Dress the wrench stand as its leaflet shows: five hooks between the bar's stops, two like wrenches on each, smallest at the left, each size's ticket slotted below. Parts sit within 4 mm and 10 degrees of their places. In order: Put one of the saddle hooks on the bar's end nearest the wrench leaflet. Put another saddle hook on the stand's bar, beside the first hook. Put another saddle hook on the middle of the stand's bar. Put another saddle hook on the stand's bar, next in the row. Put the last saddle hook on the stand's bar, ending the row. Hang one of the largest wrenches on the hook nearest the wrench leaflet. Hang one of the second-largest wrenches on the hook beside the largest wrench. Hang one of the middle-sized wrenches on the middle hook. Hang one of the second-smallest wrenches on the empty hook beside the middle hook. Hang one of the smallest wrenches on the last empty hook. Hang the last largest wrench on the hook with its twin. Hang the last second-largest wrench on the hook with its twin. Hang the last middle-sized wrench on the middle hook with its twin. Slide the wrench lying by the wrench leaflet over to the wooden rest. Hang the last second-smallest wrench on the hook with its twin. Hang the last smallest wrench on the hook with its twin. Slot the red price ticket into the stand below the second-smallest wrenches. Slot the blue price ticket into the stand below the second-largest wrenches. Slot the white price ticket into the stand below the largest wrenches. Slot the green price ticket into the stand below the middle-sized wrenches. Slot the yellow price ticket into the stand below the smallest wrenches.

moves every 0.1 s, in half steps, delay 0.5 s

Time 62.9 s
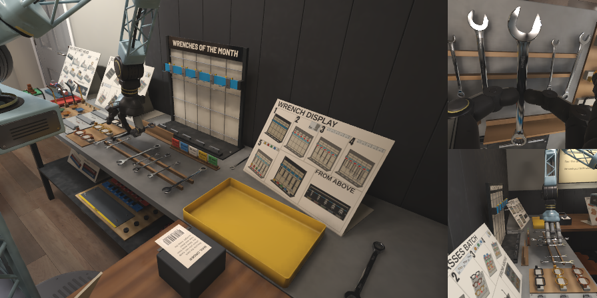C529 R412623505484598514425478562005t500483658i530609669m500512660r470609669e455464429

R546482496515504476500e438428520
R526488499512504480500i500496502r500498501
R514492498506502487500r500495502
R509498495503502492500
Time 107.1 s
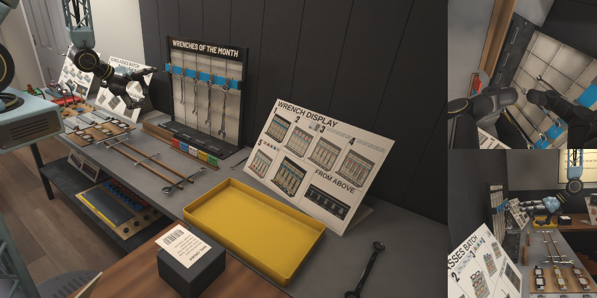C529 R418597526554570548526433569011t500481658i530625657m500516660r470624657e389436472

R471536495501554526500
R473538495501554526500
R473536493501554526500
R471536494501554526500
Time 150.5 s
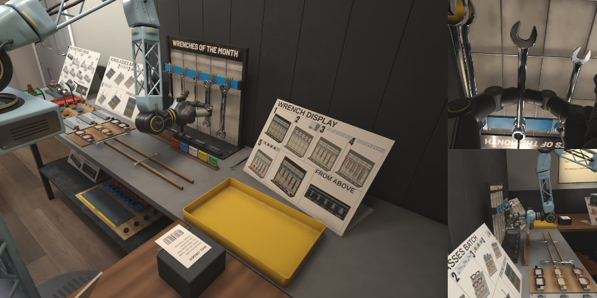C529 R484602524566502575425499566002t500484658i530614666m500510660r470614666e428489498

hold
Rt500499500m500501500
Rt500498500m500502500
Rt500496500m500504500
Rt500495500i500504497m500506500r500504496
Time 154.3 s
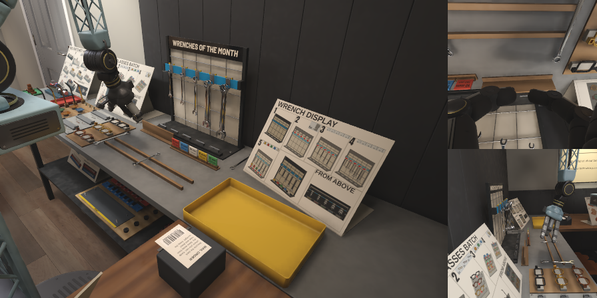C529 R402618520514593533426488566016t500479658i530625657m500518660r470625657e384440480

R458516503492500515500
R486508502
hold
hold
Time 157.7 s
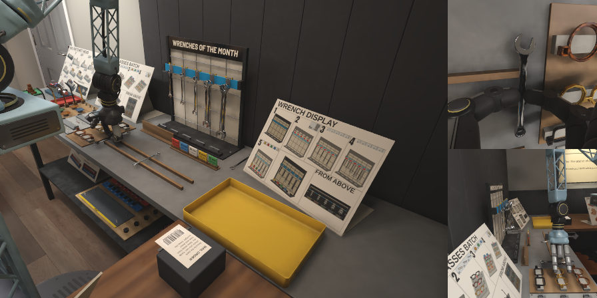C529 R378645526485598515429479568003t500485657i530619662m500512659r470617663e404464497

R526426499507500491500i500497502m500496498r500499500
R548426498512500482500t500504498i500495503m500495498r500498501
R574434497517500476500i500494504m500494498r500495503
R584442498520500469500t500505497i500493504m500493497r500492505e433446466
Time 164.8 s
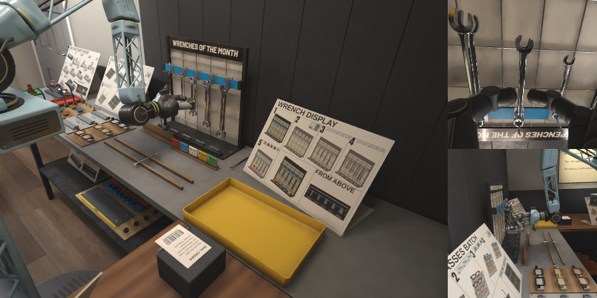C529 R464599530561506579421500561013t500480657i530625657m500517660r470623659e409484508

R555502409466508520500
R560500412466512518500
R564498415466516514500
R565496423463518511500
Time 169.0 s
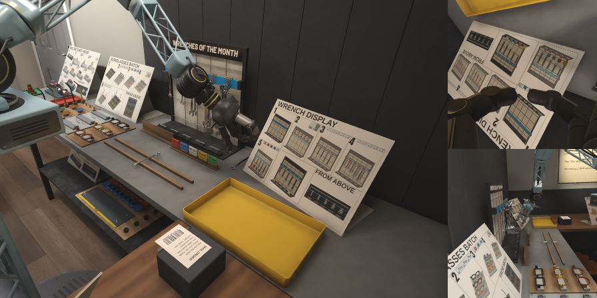C529 R529609459574566488462555574013t500480657i530626656m500517660r470625656e406483509

R504530500r500502498
R500524502r500502498
R498520500r500502498
R498518500
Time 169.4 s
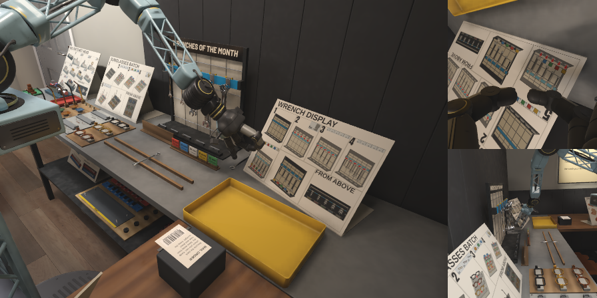C529 R534620460574566488462556574013t500480657i530626656m500517660r470627655e411494511

R500512500
hold
Ri500503498r500499500
hold
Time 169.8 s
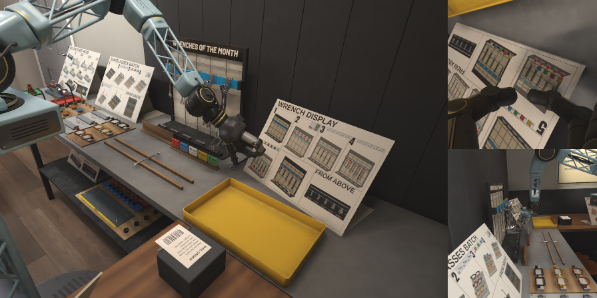C529 R534625461574566488462556574013t500480657i530626656m500517660r470628654e412500513

R498504496r500499501
R491504489i500503497r500498502e491510509
R481504478498502498500
R474504471i500500501r500500501
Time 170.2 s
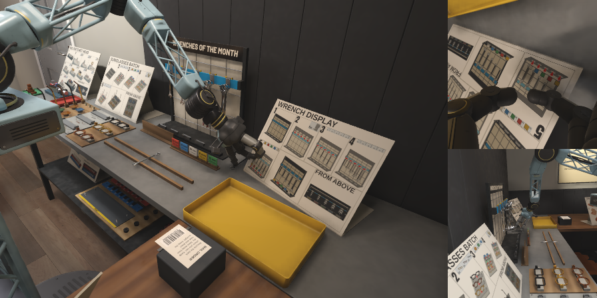C529 R534627461573567489462554575013t500480657i530625656m500517660r470627654e413499512

R472504471496502499500i500498502
R472502471i500496503
R472502469496502499500i500502498
R472504467i500503498
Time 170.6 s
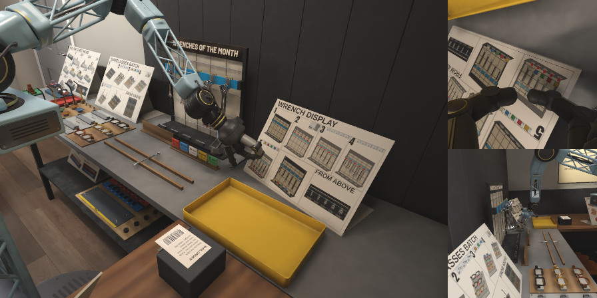C529 R532627459573567489462554575013t500480657i530627654m500517660r470625656e414498512

R472504469i500503498
R472504469496500497500i500502498
R472504469i500502498
R472504471496502499500i500502498
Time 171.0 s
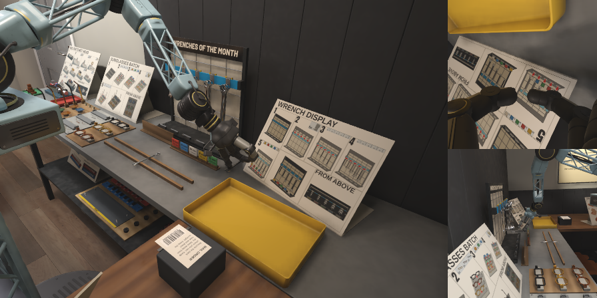C529 R527627453573567488464554576013t500480657i530623659m500517660r470626655e412498512

R472504469
R472504471494500499500
R470502471494502499500i500502498
R471502473i500502498
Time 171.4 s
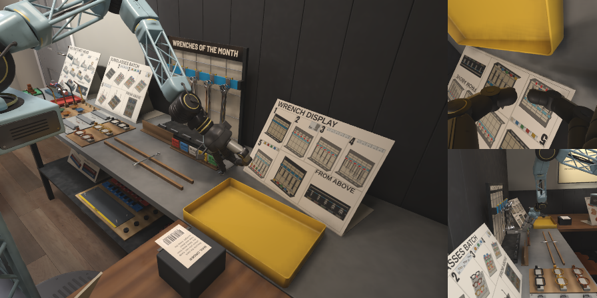C529 R521627447573567487465553577013t500480657i530626656m500517660r470626655e411499513

R470504471496502499500i500502498
R470504471496502499500i500502498
R468504472496502499500i500502498
R469502474496502499500i500502498
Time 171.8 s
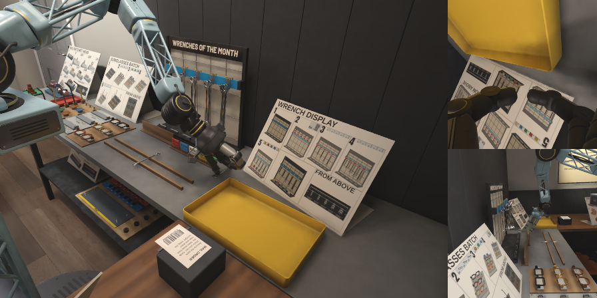C529 R515627442572567485466554577013t500480657i530628654m500517660r470626655e411499513

R468502472e489518511
R472502471e495520509
R472504469i500499501e499522508
R474504471496498499500i500497503e501522506
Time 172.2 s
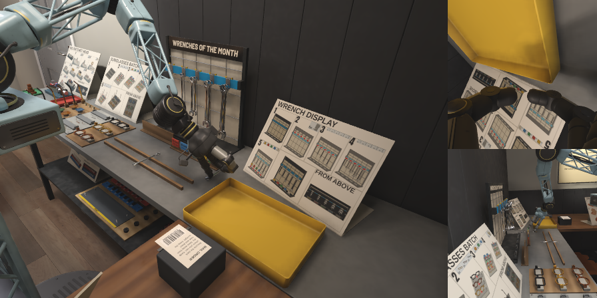C529 R509627436572567483468554578013t500480657i530631651m500517660r470626655e410500514

R476504471i500495505
R486502482i500494506
Ri500494506
Ri500494506
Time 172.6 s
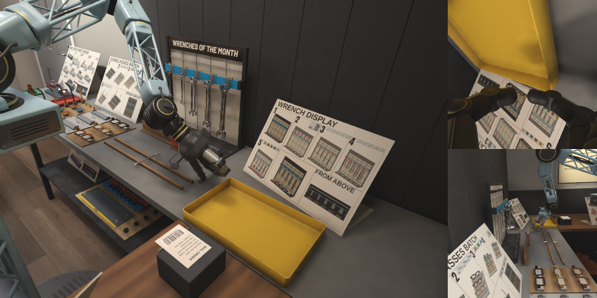C529 R503627431572567483469554578013t500480657i530632650m500517660r470626655e410501514

R500504498i500494506
R500498496t500501501i500496503m500499500r500498502
R501474496t500502500i500496504m500497499r500497503
R502446500496498499500t500503498i500494505m500494497r500493506
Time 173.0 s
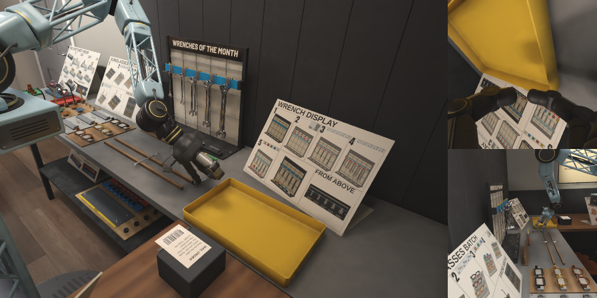C529 R500627428572567483468554578013t500480657i530629653m500517660r470626655e411501514

R495436509499496506500t500501500i500503497m500499500r500500501e473420481
R490444515502496516500i500503497m500502501e478402466
R489466524503494526500t500499501r500503497e490400451
R488488530506494533500e506400437
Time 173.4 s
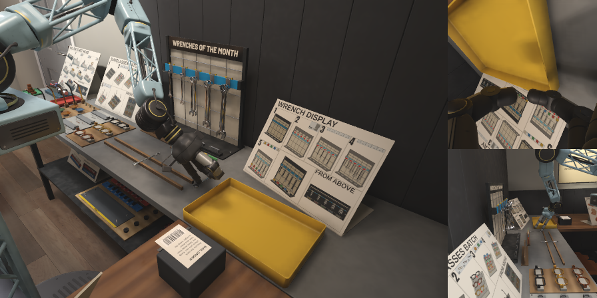C529 R500625427572567483468554578012t500481658i530623659m500516660r470625657e410499513

R485498528506494533500e521406427
R487500528506494533500e530408418
R487502528506494532500e535416409
R491506521505494528500e539430410
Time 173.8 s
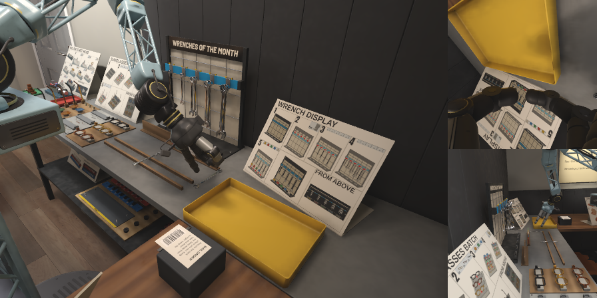C529 R498614431565574486460550577010t500482658i530625657m500516660r470624658e406481507

R492508519505494524500e540442416
R492510519505496524500e545446410
R490510519505496522500
R494512517504496520500e541470426
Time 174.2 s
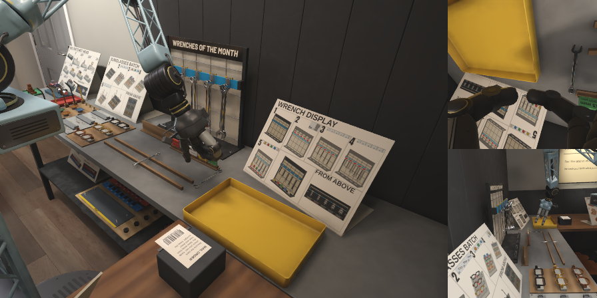C529 R494615437547588492447536576011t500481658i530625657m500516660r470624657e410463492

R494516517504496520500e532494462
R494518519504496520500e518516502
R490520519505496522500e510534533
R487528526505494528500e516550544
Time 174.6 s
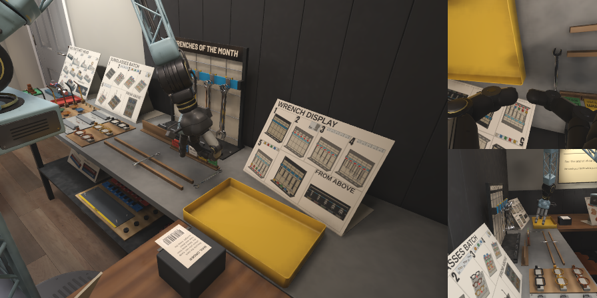C529 R492617441533594496439525575011t500481658i530625657m500516660r470624657e418453476

R486536530506492535500e525560543
R486536530506492535500e530558533
R489528524505494528500e529546521
R494516513504496516500e518526512
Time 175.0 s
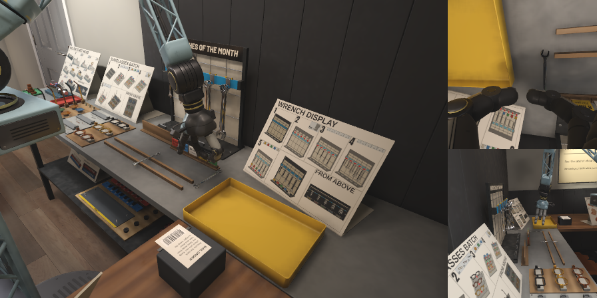C529 R491620445520598500434514574011t500481658i530625657m500516660r470624657e422455474

hold
hold
hold
R506530513500496500500
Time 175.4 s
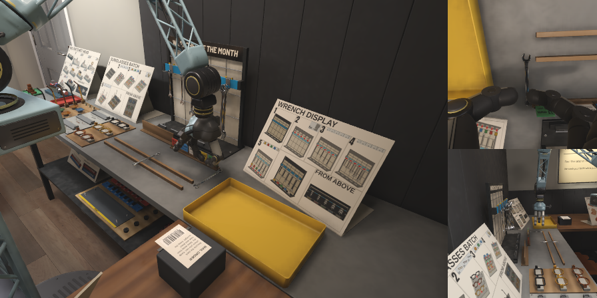C529 R487627451498600504429495570011t500481658i530625657m500516660r470624657e427466482

R511560525500490500500
R516578528500488500500
R515574522500490500500
R508560513
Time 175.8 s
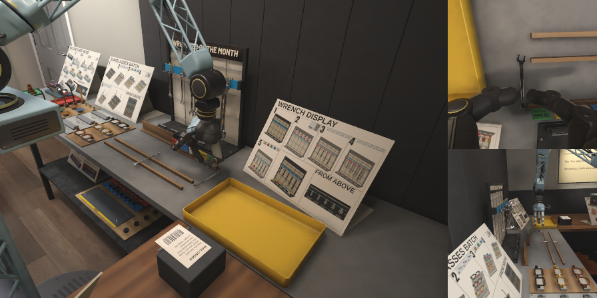C529 R487628451495600505429493570011t500481658i530625657m500516660r470624657e428468482

R503546506502498498500
R500524500
hold
R498502500
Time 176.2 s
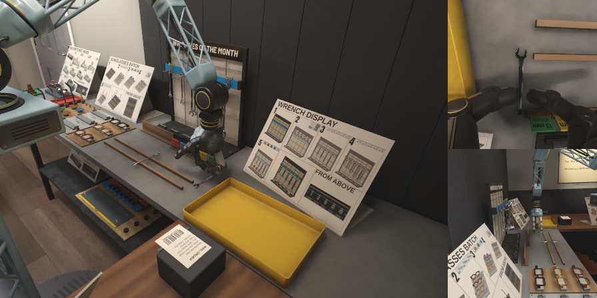C529 R490642456494600504424493565011t500481658i530625657m500516660r470624657e435479485

hold
Rt500501501m500498500
Rt500504501m500495500
hold
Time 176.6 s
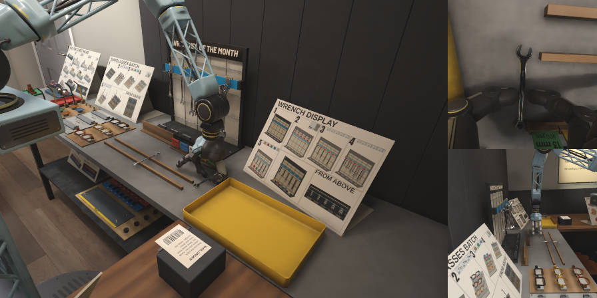C529 R490648457495600505423493564011t500482657i530625657m500516660r470624657e438483486

Rt500504501m500495500
Rt500503501m500495500
Rt500503501m500495500
Rt500499500m500499499
Rt500501499i500497503m500496497r500498502
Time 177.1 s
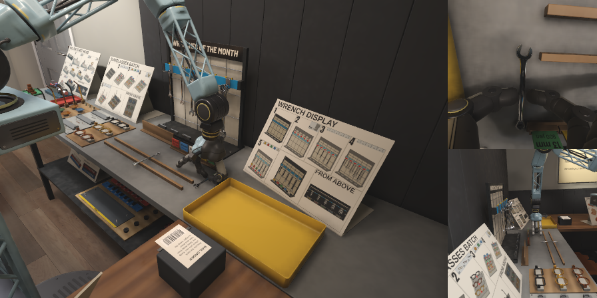C529 R490648457495600505423493564006t500484657i530625657m500513660r470624657e438483485

Ri500493506m500495496r500496504
Rt500502499i500493506m500495498r500494505
R500498500i500493506r500492506
R500476500t500503499i500492506m500495498r500492506
R500450500m500494497r500492506
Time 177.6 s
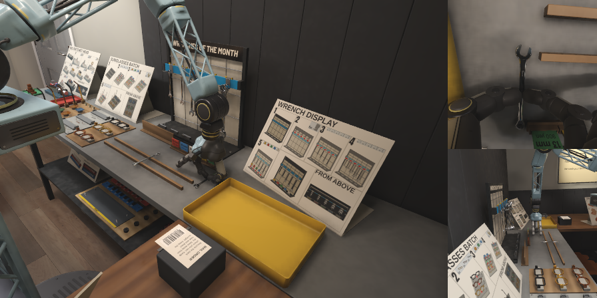C529 R490648457495600505423493564000t500486658i530625657m500510660r470624657e438483485

R496430502t500505498m500493497r500492505
R491424507502500498500i500493504m500493496r500492505
R477428529509500491500t500505497i500492505r500492505e455420475
R462434549516502486500i500492505r500492504e452408458
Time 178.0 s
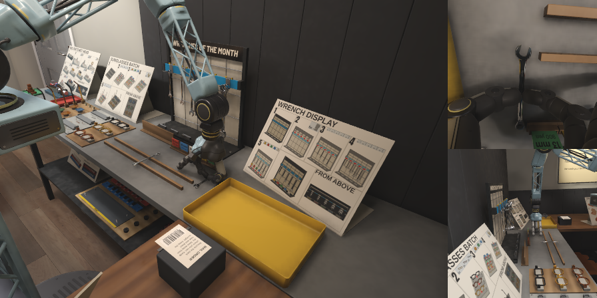C529 R490648457495600505423493564000t500486657i530617663m500509660r470617663e437482485

R449444561520502481500i500492504r500492504
R446454567522500479500r500493504
R449462563520500481500i500495502r500495503e470428439
R456466554518500484500i500495502r500496502
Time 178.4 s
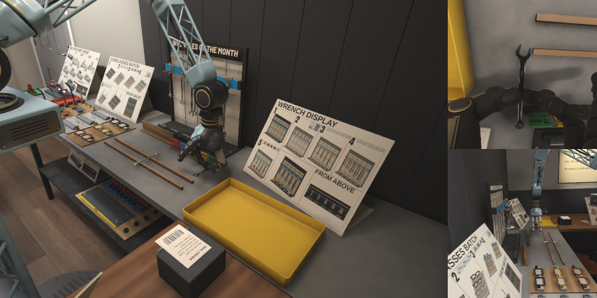C529 R489633459497600506423494564000t500486658i530608669m500509660r470607669e428469483

R460468549518500486500
R456468552518500486500
R455466556518502484500
R455464558520502481500
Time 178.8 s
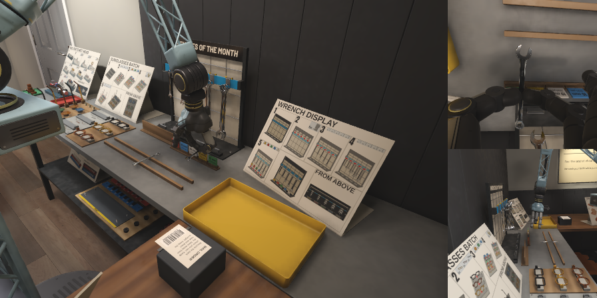C529 R479622472511597520423496564000t500486658i530599674m500509660r470598674e419451472

R453464560522500479500
R452464564522500479500
R452466568523500477500
R453468572527500474500
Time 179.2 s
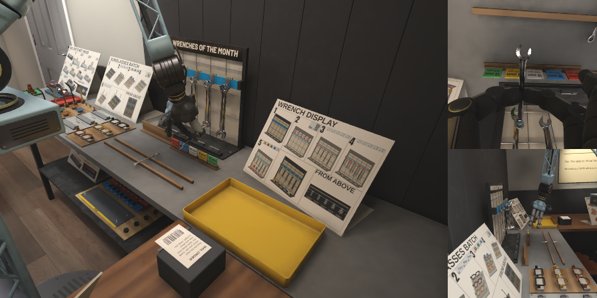C529 R471615483522592532423496564000t500486658i530595676m500509660r470595676e410444471

R455472572531500474500
R458478572531500474500
R464484569531500474500
R470490566531500474500
